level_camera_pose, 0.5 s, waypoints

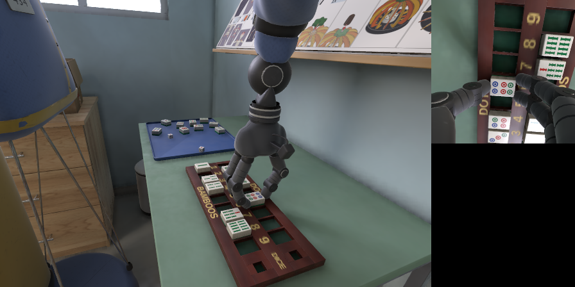R 100 303 411, 1 100 0, -93 1 -36, 37, tips 0 -31 176, 15 29 178, -15 28 178. Camera 1141, 1 40 92, 100 -3 0
R525576353501600500407501464037t500500500i500500500m500500500

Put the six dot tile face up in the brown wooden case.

R525576353501600500407501464051t500493500i500508500m500509500
